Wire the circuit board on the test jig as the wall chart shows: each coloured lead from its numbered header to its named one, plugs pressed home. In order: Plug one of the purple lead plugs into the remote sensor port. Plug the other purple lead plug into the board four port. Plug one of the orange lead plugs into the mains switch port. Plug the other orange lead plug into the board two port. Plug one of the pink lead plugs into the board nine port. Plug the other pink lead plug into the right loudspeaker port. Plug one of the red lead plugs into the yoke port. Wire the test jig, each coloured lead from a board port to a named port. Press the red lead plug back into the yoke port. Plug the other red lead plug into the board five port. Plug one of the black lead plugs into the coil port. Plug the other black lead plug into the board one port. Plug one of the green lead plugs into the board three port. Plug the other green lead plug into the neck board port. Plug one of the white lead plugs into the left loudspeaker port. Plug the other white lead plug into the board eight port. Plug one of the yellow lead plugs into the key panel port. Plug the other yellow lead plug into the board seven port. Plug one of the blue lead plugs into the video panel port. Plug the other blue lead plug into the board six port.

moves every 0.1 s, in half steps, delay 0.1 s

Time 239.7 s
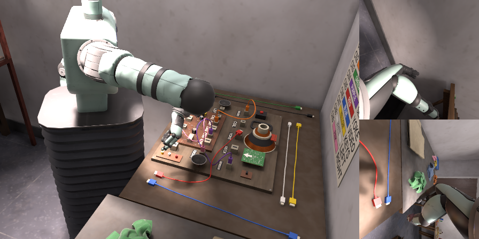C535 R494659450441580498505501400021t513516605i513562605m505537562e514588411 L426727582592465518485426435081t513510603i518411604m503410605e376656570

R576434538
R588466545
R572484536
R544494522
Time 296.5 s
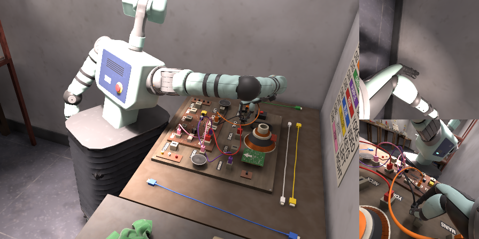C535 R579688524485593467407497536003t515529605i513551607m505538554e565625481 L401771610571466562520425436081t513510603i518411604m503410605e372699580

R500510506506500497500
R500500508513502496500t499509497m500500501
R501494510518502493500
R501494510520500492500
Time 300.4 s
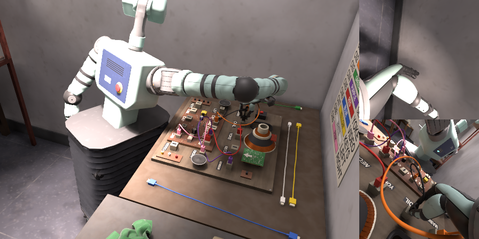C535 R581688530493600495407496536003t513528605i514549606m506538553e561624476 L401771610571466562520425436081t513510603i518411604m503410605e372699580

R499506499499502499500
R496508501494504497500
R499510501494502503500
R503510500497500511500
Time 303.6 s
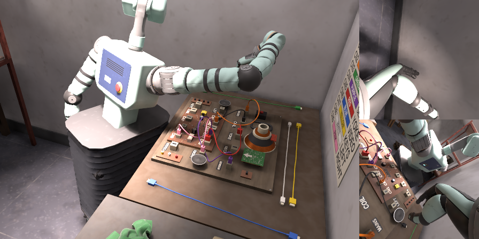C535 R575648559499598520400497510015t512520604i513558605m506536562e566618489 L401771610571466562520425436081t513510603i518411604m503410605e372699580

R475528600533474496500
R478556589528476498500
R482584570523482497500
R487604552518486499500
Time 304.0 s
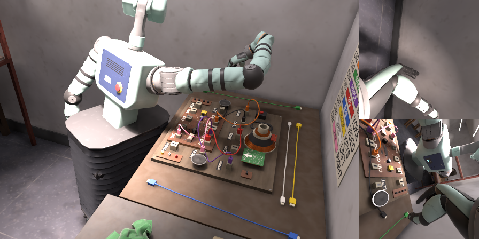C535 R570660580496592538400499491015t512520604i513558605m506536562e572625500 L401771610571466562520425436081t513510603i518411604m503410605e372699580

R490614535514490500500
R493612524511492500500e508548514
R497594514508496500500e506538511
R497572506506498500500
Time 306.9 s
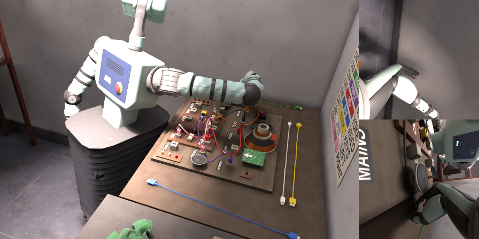C535 R568702586498588547400500495012t512522604i512556605m506536562e574643503 L401771610571466562520425436081t513510603i518411604m503410605e372699580

Rt501504500i501495500
Rt501504500i501494500
Rt501504500i501493500
Rt500504500i501492499
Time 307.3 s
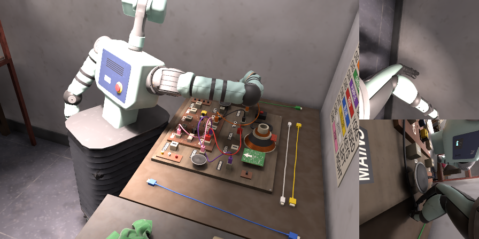C535 R568702586498588547400500495007t513525604i513554606m506536562e574643503 L401771610571466562520425436081t513510603i518411604m503410605e372699580

Rt500504500i501491499
Rt500501500i501494499
Rt501505498i502490497m500500499
Rt501510496i503485494m500500497
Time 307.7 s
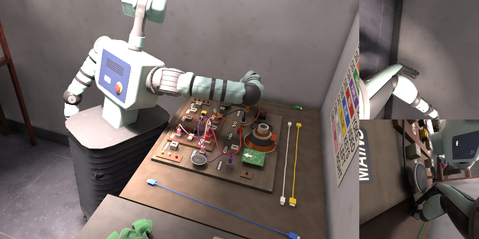C535 R568702586497588547400500495004t513527605i513551607m506536562e574643503 L401771610571466562520425436081t513510603i518411604m503410605e372699580

Rt501513495i503483493
Rm500500497
Rt501513496i502485495m500500497
hold
Rm500500497
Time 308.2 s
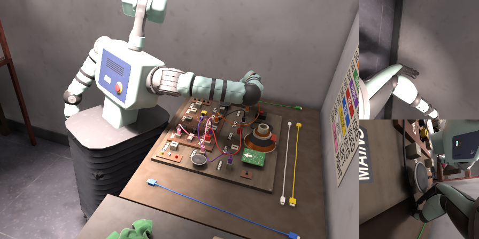C535 R568702586498588547400500495003t513527604i513550606m506537558e574643503 L401771610571466562520425436081t513510603i518411604m503410605e372699580

hold
R500492500
R500478500m500500498
R499456499t501511497i502488496m500500498
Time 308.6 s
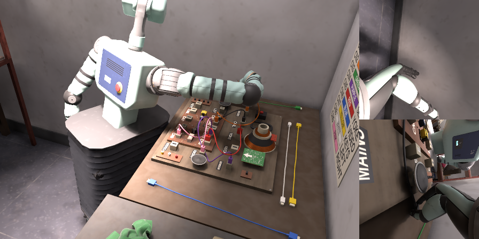C535 R568701586498588547400500495003t513527604i513549606m506537555e574642503 L401771610571466562520425436081t513510603i518411604m503410605e372699580

R497436497t500507498i501492497
R500414494499502499500i501494498m500501499
R503400492494502500500m500501500
R509394489492502500500t501508498i501493498
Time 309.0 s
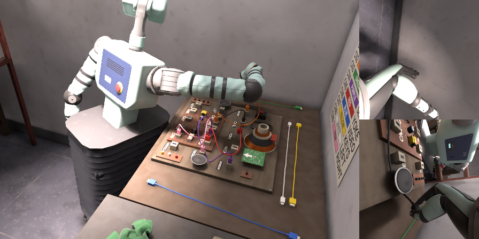C535 R568686586499589546400501496004t513527604i513550606m506537553e573634500 L401771610571466562520425436081t513510603i518411604m503410605e372699580

R513392485490504501500t501509498i501491497
R513392479487504501500t502510497i502490496
R516396471484506501500t502511497i502488496m500500499
R519404459479508501500t502511496i502489496
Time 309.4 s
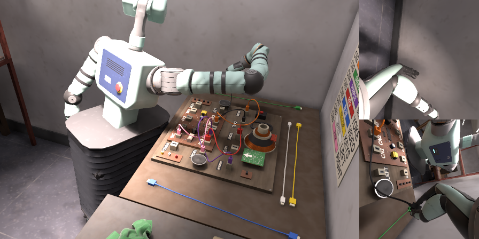C535 R572662581500592538400500499002t513528604i514548605m506538554e572625500 L401771610571466562520425436081t513510603i518411604m503410605e372699580

R521418447472510500500t501513496i502488496
R515448429462514501500
R505476414456518504500t501512496
R487492409453520506500
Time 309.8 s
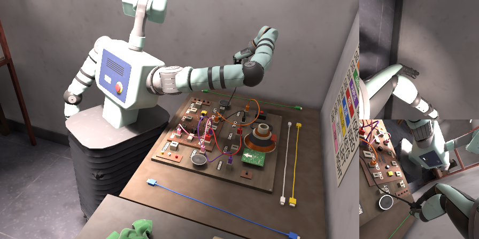C535 R576648567502599515400500509001t513529604i514548606m506538553e569618496 L401771610571466562520425436081t513510603i518411604m503410605e372699580

R467498412452518508500
R450502417455518508500
R437508424457516508500
R434532435462514509500
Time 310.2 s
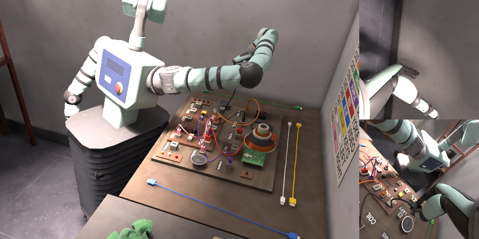C535 R568648547496598482403501524001t513529604i514548606m506538553e564616485 L401771610571466562520425436081t513510603i518411604m503410605e372699580

R440558447470512509500
R451580461477510508500
R459594473482508507500e495510486
R471600481487506507500
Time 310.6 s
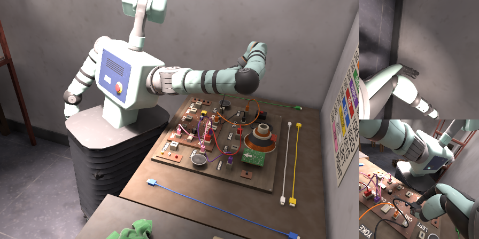C535 R556663536488592463405501532001t513529604i514548606m506538553e561619479 L401771610571466562520425436081t513510603i518411604m503410605e372699580

R480594488493504504500
R489574494496502501500
R494552497
R496530499
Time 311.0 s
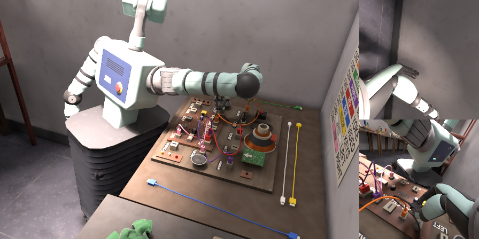C535 R552682533484589458406500534002t514529604i514549606m506538553e563623480 L401771610571466562520425436081t513510603i518411604m503410605e372699580

R497512500t501511496i502488495
Rt500506498i501492497
Rt500505498i501494498
Rm500500501
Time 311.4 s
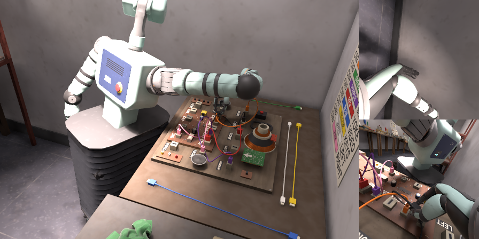C535 R552685533485589458406500534003t514528604i513549606m506538553e564623481 L401771610571466562520425436081t513510603i518411604m503410605e372699580

hold
hold
R497482500
R497462500
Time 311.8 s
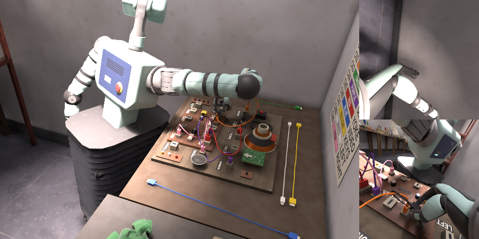C535 R552684533485590458406500534004t514527604i514549606m506538554e563623480 L401771610571466562520425436081t513510603i518411604m503410605e372699580

R499432504501500499500
R500408508504498499500m499500501
R501396518510494496500t500508498i500493498
R505394531517492495500t501509498i501492498m499500500
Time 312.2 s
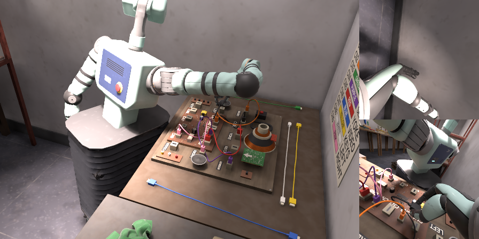C535 R553669535487591461406500533004t514527604i514549606m505538554e561619479 L401771610571466562520426436081t513510603i518411604m503410605e372699580

R509404547524490493500t501511497i502490497m500500499
R515420561530486493500t501511497i502488496
R519446577537484492500t501512496i502486495
R523472587544482491500t501513496m500500499e519492546
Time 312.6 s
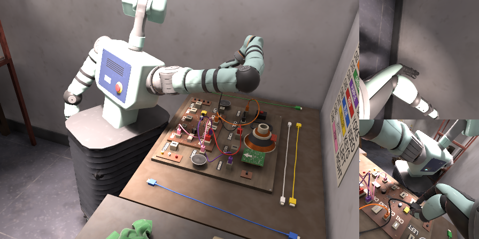C535 R556650547495598479403500524003t514528604i513550606m505538554e564616486 L401771610571466562520425436081t513510603i518411604m503410605e372699580

R524488591547480491500
R524498591545482492500
R523522584545484495500
R522546577542484495500
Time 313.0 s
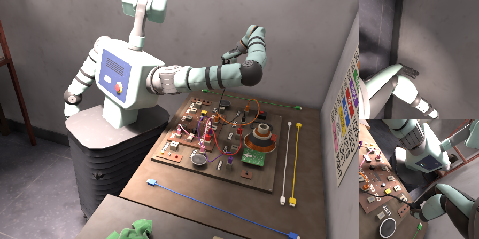C535 R562649568501599512401500510003t514528604i513550606m505538553e569618495 L401771610571466562520425436081t513510603i518411604m503410605e372699580

R519570562535486496500
R513588548530490499500
R511600537524492499500
R508604528518494499500
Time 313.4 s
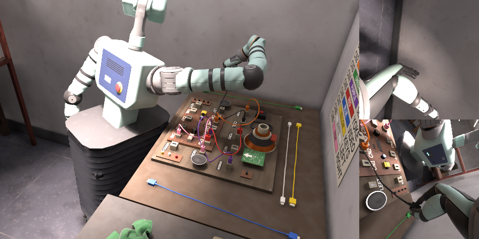C535 R566666582500593536400500500003t514528604i513550606m505538553e572627500 L401771610571466562520425436081t513510603i518411604m503410605e372699580

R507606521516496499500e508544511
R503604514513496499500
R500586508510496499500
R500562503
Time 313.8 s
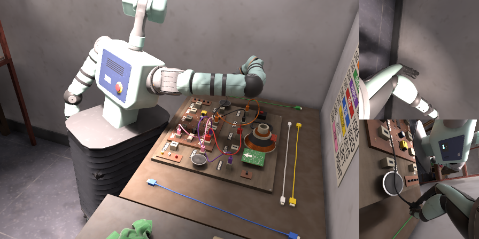C535 R568689586498589545400500496003t514528604i513550606m505538553e573636502 L401771610571466562520425436081t513510603i518411604m503410605e372699580

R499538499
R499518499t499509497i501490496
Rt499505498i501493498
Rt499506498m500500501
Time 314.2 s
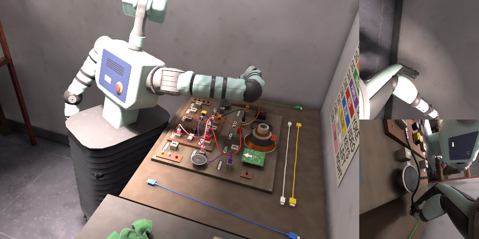C535 R568696586498589546400500495004t514528604i513550606m505538553e574639502 L401771610571466562520425436081t513510603i518411604m503410605e372699580

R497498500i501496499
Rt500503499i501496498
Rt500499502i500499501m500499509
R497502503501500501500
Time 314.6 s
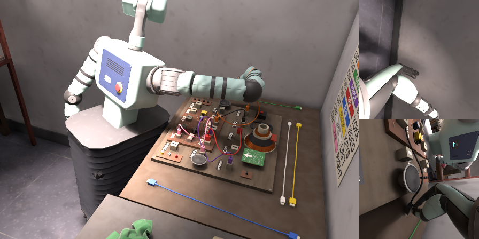C535 R568697587498589546400500496000t513533603i515542604m505537554e574639502 L401771610571466562520425436081t513510603i518411604m503410605e372699580

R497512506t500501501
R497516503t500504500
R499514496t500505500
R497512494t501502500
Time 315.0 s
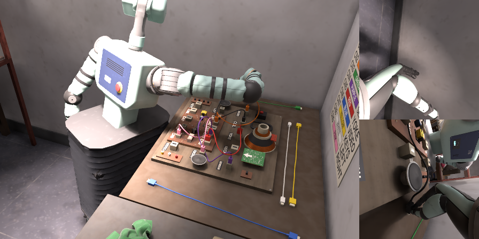C535 R568699587498588547400500495000t511532605i514542605m505537562e574641503 L401771610571466562520425436081t513510603i518411604m503410605e372699580

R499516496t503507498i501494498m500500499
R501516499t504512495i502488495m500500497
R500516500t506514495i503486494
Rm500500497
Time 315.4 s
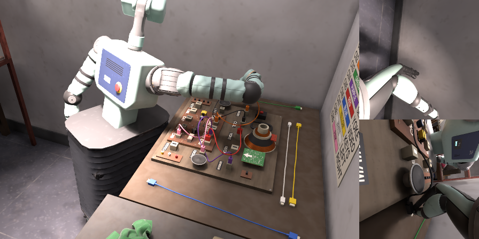C535 R567700586498588548400500495000t508535603i514540605m505537560e574641503 L401771610571466562520425436081t513510603i518411604m503410605e372699580

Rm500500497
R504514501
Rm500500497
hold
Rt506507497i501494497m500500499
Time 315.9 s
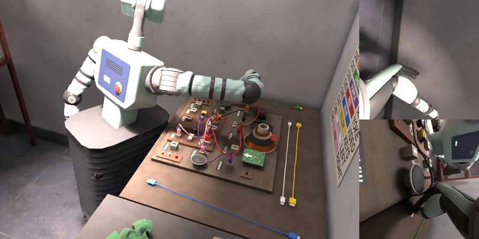C535 R567700586498588547400500495000t507536603i515539604m505537556e574641503 L401771610571466562520425436081t513510603i518411604m503410605e372699580

Rt506496500i500506500m500500503
Rt506486501i498518502m500500505
R503514500t505485502i498519502m500500505
Rt506483503i498521502m500500504
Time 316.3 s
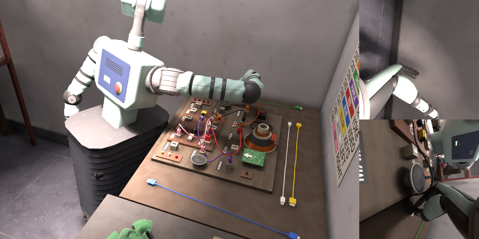C535 R567701587498588547400500495000t505532601i513552605m505537560e574642503 L401771610571466562520425436081t513510603i518411604m503410605e372699580

Rt509482503i499509500
Rt513485503i500502500
Rt514488502
Rt508497501i500498500
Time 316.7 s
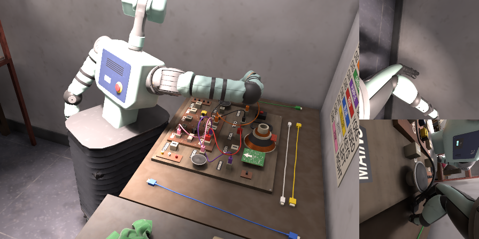C535 R568702587498588547400500495020t513515605i513560606m505536562e574642503 L401771610571466562520425436081t513510603i518411604m503410605e372699580

Rt503501500
R499498499t502503500
R499494499t502504500
R499480499t502505500
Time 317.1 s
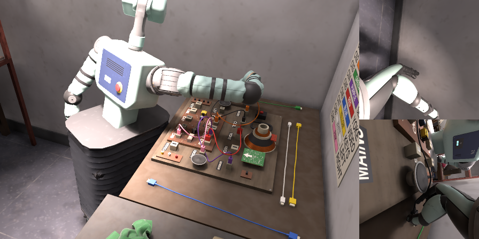C535 R568702587498588547400500495019t514516605i513559605m505536562e574642503 L401771610571466562520425436081t513510603i518411604m503410605e372699580

R499462499t500504500
R497452500t498502500
R497452500
R497462500
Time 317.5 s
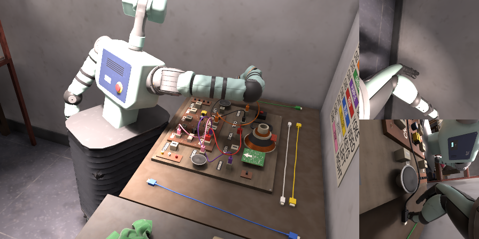C535 R568693586498588547400500496015t514520605i513559605m505536562e573638502 L401771610571466562520425436081t513510603i518411604m503410605e372699580

R499478499
R499488499
hold
hold
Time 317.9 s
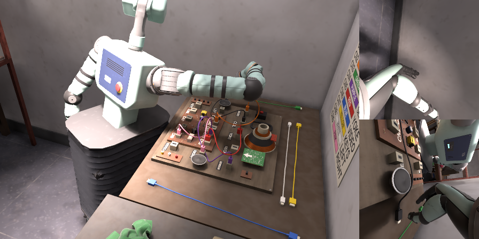C535 R568690586498588547400500496015t513520605i513559605m505536562e573637501 L401771610571466562520425436081t513510603i518411604m503410605e372699580

R500498503504510499500
R501498504507524499500
R500498506511542497500
R501498507517554495500
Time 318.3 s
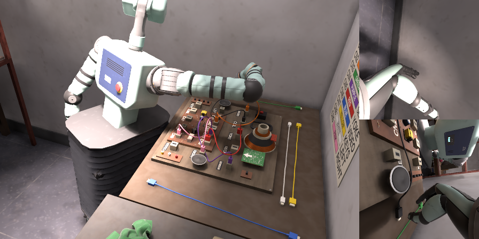C535 R568690588508586551401501514015t513520605i513559605m505536562e572636496 L401771610571466562520425436081t513510603i518411604m503410605e372699580

R503496506517552497500
R503498506514542497500
R500498506510526499500
R499496504506512500500
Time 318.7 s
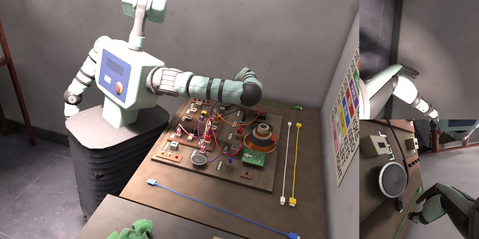C535 R570690589526580554410500544015t513520605i513559605m505536562e569635488 L401771610571466562520425436081t513510603i518411604m503410605e372699580

R499498501
R499498499
hold
hold
R497524500499502499500
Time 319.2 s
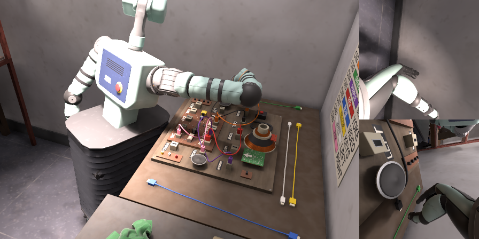C535 R570690589527580554411499545015t513520605i513559605m505536562e569635488 L401771610571466562520425436081t513510603i518411604m503410605e372699580

R497550500
R497552500
R499542499e504516510
R497526500
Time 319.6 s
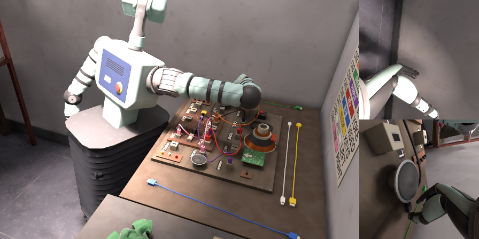C535 R570700589528580553411500546015t513520605i513559605m505536562e570640490 L401771610571466562520425436081t513510603i518411604m503410605e372699580

R497512500
R499504499
hold
hold
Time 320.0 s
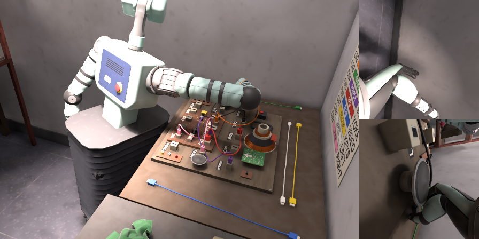C535 R570702589528580554411500546015t511520605i512559605m505536562e570640490 L401771610571466562520425436081t513510603i518411604m503410605e372699580

Rt501506500i500494500
hold
Rt502506500i501493500
Rt501506499i501492499
Rt501506499i501491499
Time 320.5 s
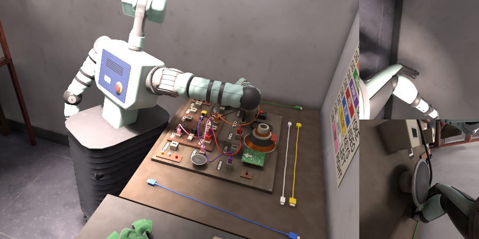C535 R569702589528580554411500546010t512525605i512557606m505536562e570640490 L401771610571466562520425436081t513510603i518411604m503410605e372699580

Ri501491499
Rt500504500i501490499
Rt500503500i501489499
Rt501500500i501492498
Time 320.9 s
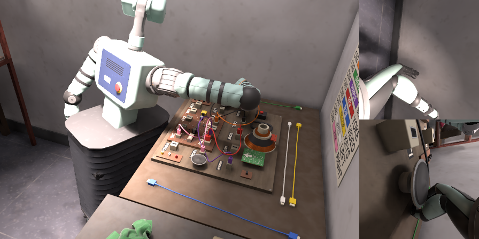C535 R569702589527580554411500546004t512529604i512555607m505537562e570640490 L401771610571466562520425436081t513510603i518411604m503410605e372699580

Rt501505498i502487496m500500499
Rt501511496i503482494m500500497
Rt501513495i503481493
R503498497i503481493m500500497
